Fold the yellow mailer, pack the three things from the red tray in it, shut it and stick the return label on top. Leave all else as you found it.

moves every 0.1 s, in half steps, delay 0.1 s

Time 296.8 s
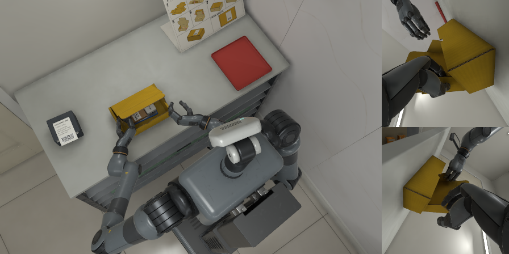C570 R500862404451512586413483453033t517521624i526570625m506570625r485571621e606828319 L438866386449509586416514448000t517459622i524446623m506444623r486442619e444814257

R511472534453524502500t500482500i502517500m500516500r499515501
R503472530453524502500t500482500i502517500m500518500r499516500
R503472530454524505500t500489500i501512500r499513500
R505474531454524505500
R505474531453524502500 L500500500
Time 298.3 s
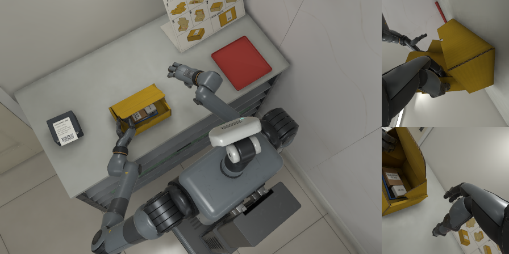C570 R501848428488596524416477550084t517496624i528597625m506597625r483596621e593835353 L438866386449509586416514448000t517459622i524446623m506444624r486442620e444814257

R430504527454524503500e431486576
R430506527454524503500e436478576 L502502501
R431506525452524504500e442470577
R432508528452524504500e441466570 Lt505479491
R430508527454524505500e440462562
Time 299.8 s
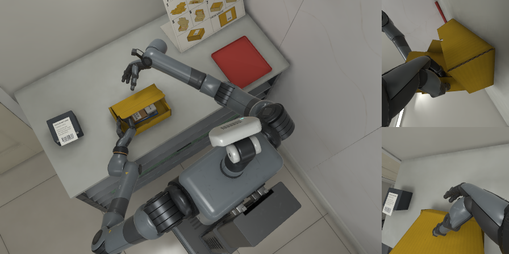C570 R444857424462552424459564565084t517496624i528597625m506597625r483596621e548811393 L438866386449509586416514448000t517459622i524446623m506444623r486442620e444815257

R502500501
hold
R500504496502500501500
R500512482504500502500e516508499
R499520469504500502500e525514498
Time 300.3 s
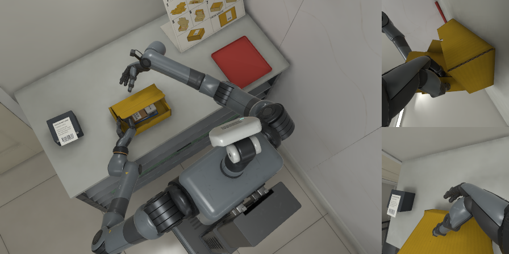C570 R443858423460550423459565564084t517496624i528597625m506597625r483596621e548811393 L438866386449509586416514448000t517459622i524446623m506444623r486442620e444815257

R501526465504500502500 L500500500
R500524467
R500520471502500501500
R500514476 Lt503487495i499508496m500504498
R501508487 Lt501498500i500501500m500501500
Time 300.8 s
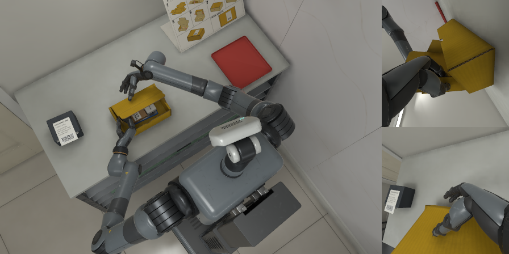C570 R443863415459552425459563566084t517496624i528597625m506597625r483596621e553815391 L438866386449509586416514448000t517459622i524446623m506444623r486442620e444814257

Lt500501500i500499500m500499500r500499500
Lt500501500i500499500m500498500r500498500
Rt498500499 Lt500501500i500498500m500497500r500497500
Lt500502500i500497500m500497500r500497500
Lt500506500i500495500m500496500r500496501
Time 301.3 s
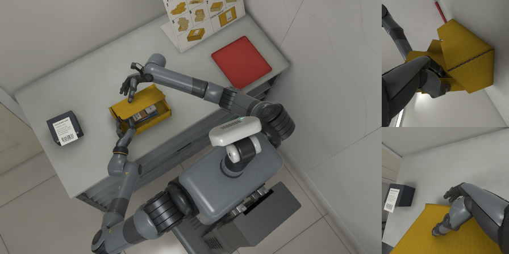C570 R443864414459552425459563566084t518496624i528597625m506597625r483596621e554816390 L438866386449509586416514448002t517462623i524444623m506442624r486440620e444814257

Rt497501500 Lt500507501i500495501m500496501
Rt497501500 Lt500507500i500495501
Lm500498501
L509500486t500501500
L526496455m500499500
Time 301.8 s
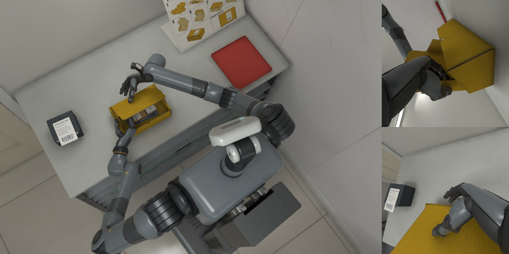C570 R443864414459552425459563566085t518496623i528597625m506597625r483596621e554816390 L438866386449509586416514448017t517471623i525438624m506437625r486437621e444814257

R501502498t497502500 L535492426e513478435
L526490417i500499500e505466436
L496492423
Rt497502500 L454492434501500498500
R502504501505500503500 L435486445496500489500
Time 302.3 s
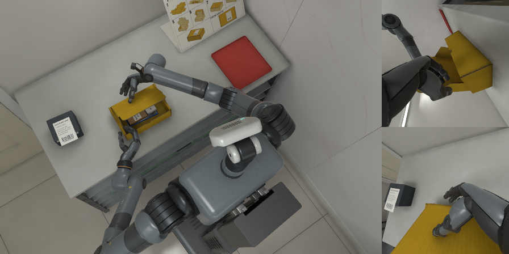C570 R443864414459552425459563566084t517497623i528597625m506597625r483596621e553816390 L443864369449509585416514448017t517470623i525436624m506436625r486437621e446808243

R504506495515500509500 L453476458489496473500
R510508489524500515500 L482466467483494461500
R511506485527500517500 L506462474481494456500e485438471
R511508485527500517500 L515462478480494453500e487438476
R510512487527500517500 L513462482480494453500e490438480
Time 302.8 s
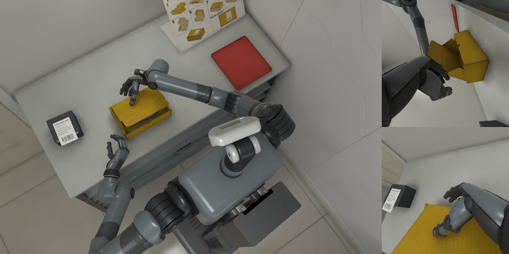C570 R444865412454558432454549574083t517497623i528597625m506597625r483596621e560821387 L434858358452532582423529443018t517470623i525436624m506436625r486437621e440791235

R509512486527500517500 L511464485480494453500e489440486
R509512486527500517500 L515468487480494453500e489442490
R508512488527500517500 L522472490480494453500e491452496
R510514489527500517500t497499501 L529480498479494455500e492464498
R507512490523500513500 L540490505479494455500e490480507
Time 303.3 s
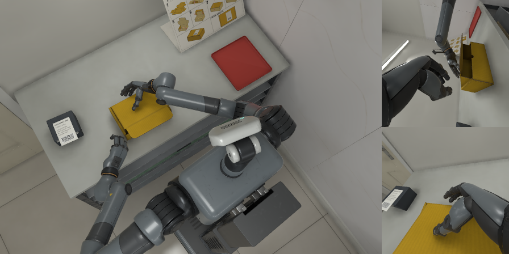C570 R445868410445565447448523582082t517499624i528597625m506597625r483596621e569827380 L439850353469564570444547432018t517470623i525436624m506436625r486437621e437776232

R503508493514500509500t497497500 L551496517482494454500e475482530
L561506526480494453500
Rt498498499 L565510530478494452500
Rt499498499 L570516535481494456500
Rt499498499 L576524545486496465500
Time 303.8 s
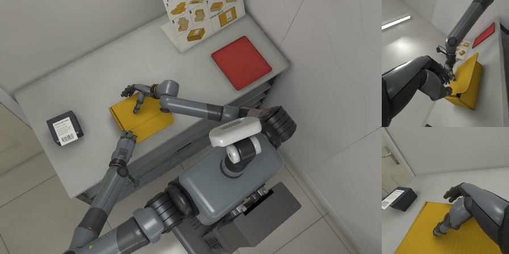C570 R446869408440566454447511584083t516497624i528597625m506597625r483596621e572830376 L454851357497583555470552420018t517470623i525436624m506436625r486437621e429771241

Rt499499499 L579532552489498477500
Rt499499499 L579538557494500489500
Rt500499499 L568536549e485544584
L536520526e494522550
L510504507e499504517
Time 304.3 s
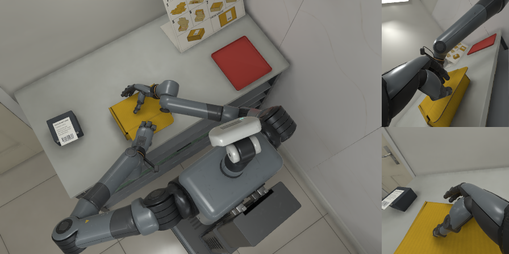C570 R446869408440566454447511584085t516496623i528597625m506597625r483596621e572830376 L475860370512587548481550415018t517470623i525436624m506436625r486437621e422781264

hold
hold
hold
Rt500501500
R501500503
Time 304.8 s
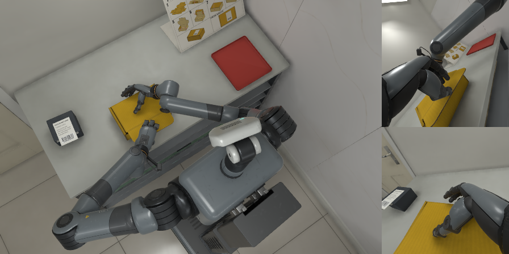C570 R446869408440566454447511584085t516496623i528597625m506597625r483596621e572830376 L476860371512587548481550415018t517470623i525436624m506436625r486437621e422782266

L500500500
R501500503
Rt500501501
hold
L500502500
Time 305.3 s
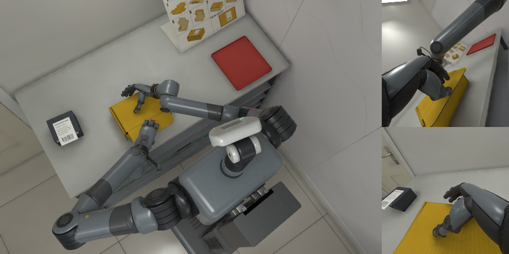C570 R446869409440566454447511584084t517496623i528597625m506597625r483596621e572830376 L476860371512587548481550415018t517470623i525436624m506436625r486437621e422782266

L502518496
Rt499501500 L503538493
L502552492
L502554492
L501554494
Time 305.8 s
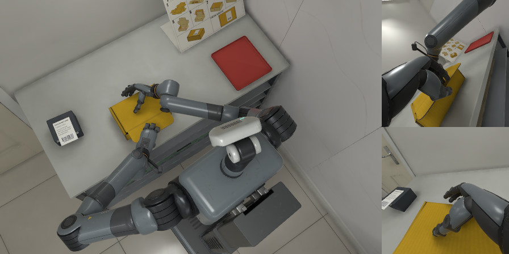C570 R446869409440566454447511584084t517497624i528597625m506597625r483596621e572830376 L476869370512587548481550415018t517470623i525436624m506436625r486437621e424787265

R498500499 L499554497
Rt501499500 L492550512
L485544524e516538512
L480528528e508522517
L479510530e498504523
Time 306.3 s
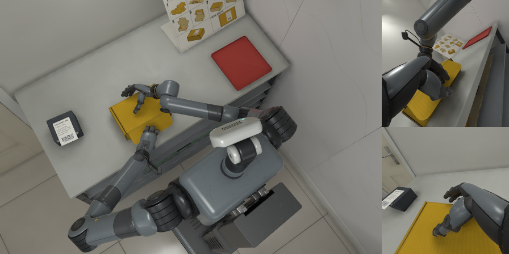C570 R446869408440566454447510584084t517496624i528597625m506597625r483597621e572830376 L475880372512586549481550416018t517470623i525436624m506436625r486437620e429798264

R499502502 L485500522r500498502e493496519
L491500509r500495503e497498507
L506496472e502494477
Rm500498500r500497500 L520492434r499492504e510490441
Rm500497499r500496500 L520484425506488501500r500494502
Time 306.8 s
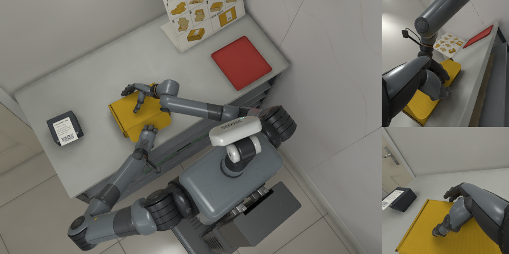C570 R446869409440566455447510584085t517496624i528597625m506599625r483599621e572830376 L475880371512587549481550416018t517470623i525436624m506436625r486436621e429798265

R502500496499500497500 L506472441518472504500
R500496500488500492500r500497500 L494462462524462505500r500500499
R497492505475500486500 L488460479527458504500r500503499
R494490513471500482500r500497501 L490456498529458505500r500503499
R493490514470500479500m500501501 L498450510529458505500
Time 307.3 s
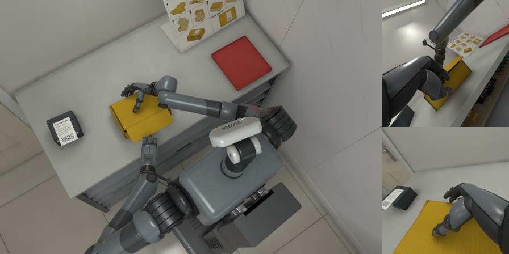C570 R446868409445564447448523582084t517496624i528597625m506596624r483597620e570828379 L474872360493577564503564423018t517470623i525436624m506436625r486434622e440802244

R493490514470500479500r500498501 L513444524529458505500r500501499
R493490514469500481500 L525438536529456505500
R493490514469500481500 L532434544529456505500
R491492514470500479500 L532436546526458506500
R493494510480500486500 L522456533518472504500
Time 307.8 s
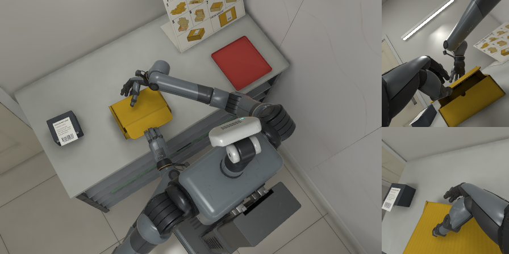C570 R444866412456556429455554571084t517496624i528597625m506597625r483596621e560821388 L478855368463558572525581448018t517470623i525436624m506436625r486436621e457818243

Rr500499500 L509482513508488502500
R498498499
R499498497
hold
L500500500
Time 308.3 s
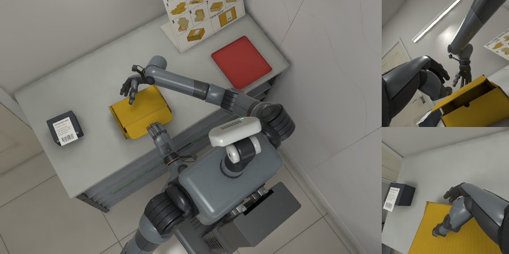C570 R443865413458553426457560567084t517496624i528597625m506597625r483597621e555817390 L479851371455553572529585455018t517470623i525436624m506436625r486436621e465824247

R499500502498502499500 L499506502r500502500
R498500504496502498500 L497522501504502502500t500496499i500502499m500501499
R498498504495502497500 L496538500506504505500t500500501i500500501m500501500r500501500
R496498505493502497500r500501500 L494544499508504506500t500498500i500501500m500501500r500501500
R496498505494502495500 L491540505509504504500t501492498i500504499m500503499
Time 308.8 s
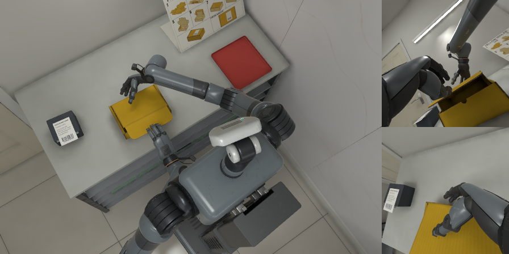C570 R443865414458551425459563566084t517496624i528597625m506597625r483596621e555817390 L478857371455550574526587457016t517469623i525437625m506437624r486437621e465825248

R497498505494504495500 L488534516t500499500i500501500m500500501
R498498504495504497500 L488522521t500494498i500503499m500501499r500505500
L493510514t499501501i500501501m500502501r500503500
Lt500499501i500503501m500505500r500505500
Lr500505500
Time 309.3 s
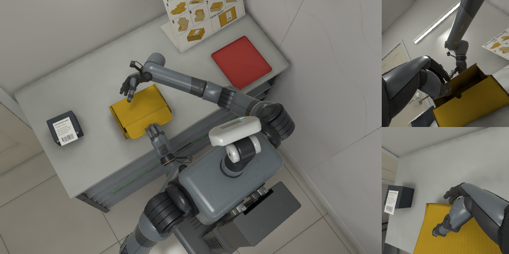C570 R442865415458549424462567564084t517496624i528597625m506597625r483597621e552815391 L476863375456547577524588460008t517464623i525440624m506439624r486441621e465827253

Lt500497501i500499500m500499500
R499500502 Lt500496500r500505500
Lt500495500m500498500r500501500
Lt500495498i500503499m500502499r500502499
Lt502484494i499510497m500506498r500504498
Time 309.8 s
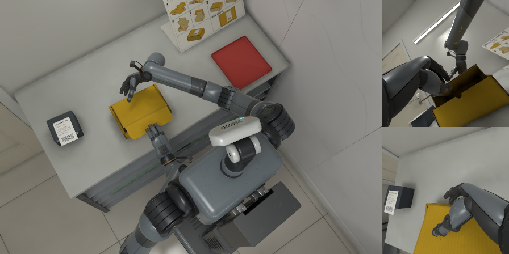C570 R442864415458549424462567564084t517496624i528597625m506597625r483597621e552815391 L476863375456547576524588460007t517463624i525439625m506439625r487445622e465827253

Lt503475489i499515495m500508497
R501502498504500502500 L497496501502500501500t504472487i499515494m500508497r500505498
R503504495513500506500 L495490506504500502500
R504504491521500512500e536522493 L492484512507500503500r500505498
R505504489525500514500 L493480514507500503500t504475488
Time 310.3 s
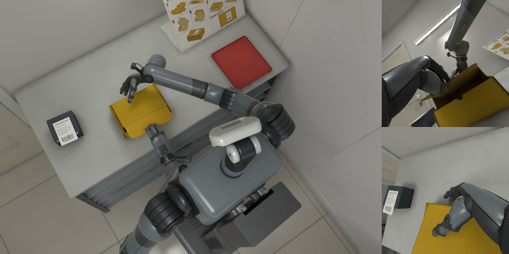C570 R443865414456553427460561568084t517496624i528597625m506597625r483597621e554816390 L476861375455545577523589461000t516459623i524444624m506443624r487444621e465827253

R505502494517500510500 L493476514505500503500m500507497r500506498
R502500501499500502500 L492474518504500502500e489498510
R496500509484500492500r500499500 L488472521
R492498512477500487500r500498500 L485472522
R490498511478500485500r500497500 L485472524
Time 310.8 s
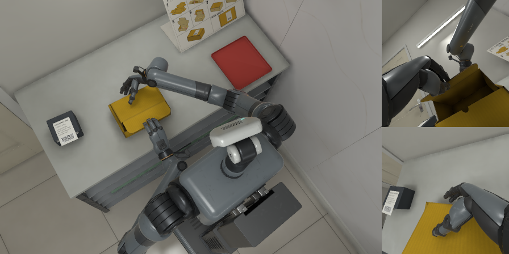C570 R443865414455553428459559570084t517496624i528597625m506597625r483599621e557818389 L474854379454541579521591465000t516458622i524444624m506443624r487444621e463827255

R493498510480500486500 L485470524
R494498508477500487500r500495501 L485474524499500497500
R493500510475500486500 L483482527495500496500
R494500508479500488500r501494501 L484496525494500495500
R497502501492500494500r501492501 L488516516
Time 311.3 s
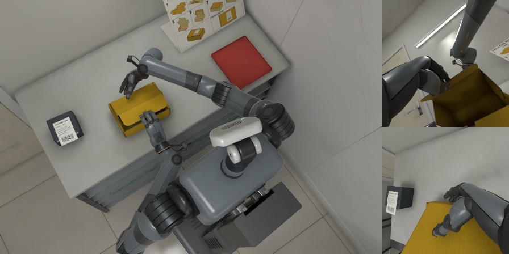C570 R441864417461543419466575557084t517496624i528597625m506597625r483601620e546809393 L470847385455543578522590463000t516458622i524444624m506443624r487444621e462827257

R503502495503500499500r501491501 L493532510
R507504490507500503500r501490501 L493546510500500500500
R505504489511502505500r501489502 L491554514t503484493i499508497m500505498r500504499
R507506490513502506500r501486502 L490558517494500495500t500495499i500501500m500501500r500501500e501506522
R508506488514502507500r501485502 L487556518484500488500t500496499i500499501m500500501r500499500
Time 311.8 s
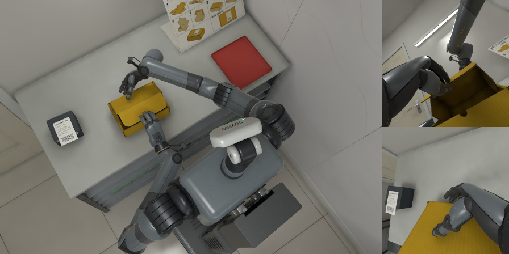C570 R441864416459548422463570562084t517496624i528597625m506597625r482603620e547811393 L470855386454542579521591464006t516466624i524445623m506442623r487446621e463828260

R509508486515502509500r501484502 L488548516474500485500t500494498i500497501m500498501r500497500
R509504485519500511500r501487502 L493534510468500483500t501496498i500498499m500498500r500496500
R510502483523500513500r501489501 L499528502465500479500t500501499i500496500m500497500r500496500
R507502481519500511500r501491501 L499520497469500481500m500498500
R501500487510502507500 L500510500483500490500i500496501
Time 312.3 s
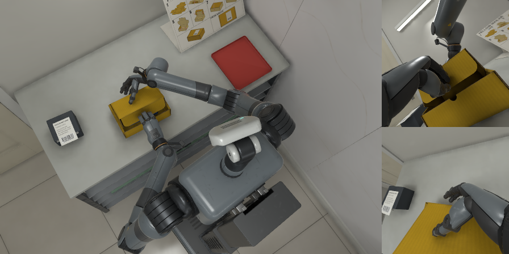C570 R443866414454557432457553573084t517496624i528597625m506597625r483595621e558819389 L468866389462565566533576444005t516462623i525442623m506441623r486442621e463828261

Rr501492501 L499504502493500497500
Rt499500500r501493500 Li500499500
R500500496 Lm500497502
Rt499501500r501494500
R500500496500500500500r501495500 L498504504m500496502
R499502497504498502500 L497506507495500496500i500502500
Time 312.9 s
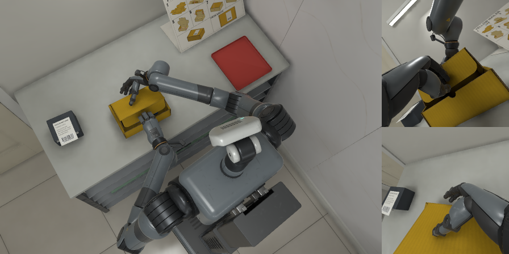C570 R443866413452557434456550575084t517497624i528597625m506597625r483595621e560820388 L469867388464569562535572440006t516463623i525439624m506441624r486441621e462828261

R500504496509498504500 L497508507492500494500
R503504493514500509500r500495501 L497510505489500495500i500502500
R505506489517500510500 L500512500491500496500m500495502
R508510488519500511500t498500500r500496501 L504512497m500494502
R506510487518500508500r500497500 L504510495m500493502
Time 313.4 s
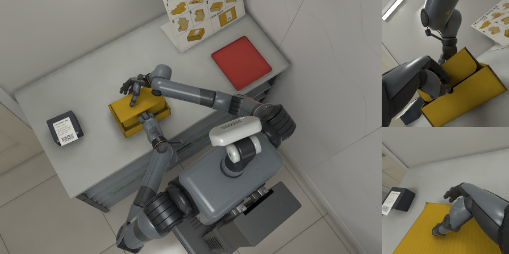C570 R444866413449561439453539579083t519497624i528597625m506597625r483594622e563822386 L469869388466575557538567436005t516463623i525441624m506443623r486441621e461828262

R503510488511500505500 L501506498m500492502
Rt496499499r500498500 L497500501m500491503
Rt495498499r500499500
Lm500490503
L496494494m500489503
Rt494498499r500499500 L496488471
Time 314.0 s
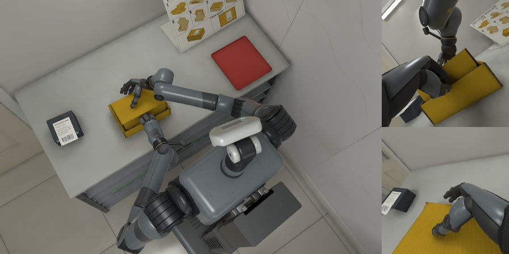C570 R444866412447562443451533581083t519498624i528597625m506597625r483595621e566824384 L470871387467575557538566435005t516463623i525441624m506442623r486441621e462828261

R501508494507500503500r500501500 L496482452m500490503
R504510491518502508500 L499482440t500501500m500497501r500499500
R508512488525500514500t496499500 L502484448t500503501i500499501m500505499r500498500
R510512487526500515500r500501500 L504492473t500504501i500498501m500507499
R510514489528500515500t498499500r500501500 Lm500506499
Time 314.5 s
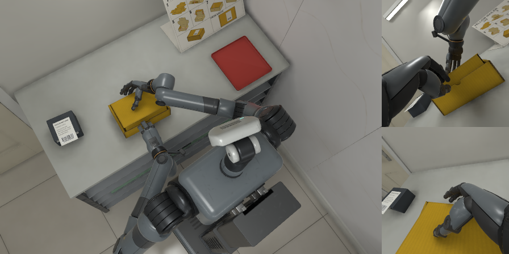C570 R444868411443565449450522584084t515496623i528597625m506597625r483596621e568827380 L469867375467575557538566436010t516464623i525441624m506433626r486440621e460823250

R507520490527500517500
R504520491524500515500t499500500 Lt501501500i500499500
R503512493t499500500
Rt500501500
L498500499
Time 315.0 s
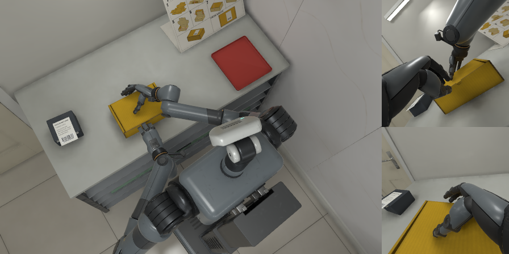C570 R446871409435566462449499586085t516496624i528597625m506597625r483596621e572831372 L470867375467575557538566436012t517467623i525439625m506439625r486439621e460823250

R499508497
R497506496
hold
R505492503504498500500t499505500i500496500m500496500r500497500e510498511 L485500495503502499500t500504500i500496500m500496500r500496500
R521458516507494499500t500511500i499491500m500491500r501491500e534488536 L447500486509506500500t500505500m500495500r500495500
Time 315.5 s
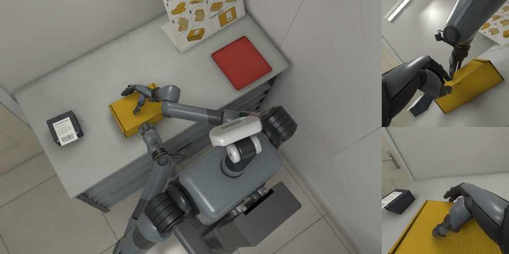C570 R446871409435566462449500586085t517496623i528597625m506597625r483597621e572831372 L470866375467575557538566436012t517467623i525439625m506439625r486439621e460823250

R532436526510488498500t500512500i499489500m500489500r500501500 L414502480514512498500i500496500
R534448522515478496500t500512500i499489500m500488500 L403502477514514498500
R531472519520472496500t500512500i499489500m500488500 L403502477514514498500
R527486517520468496500t500511500i499489500m500488500 L401502476516512499500
R525490514520468494500t500510500i499488500m500488500 L403504477516512499500e475468488
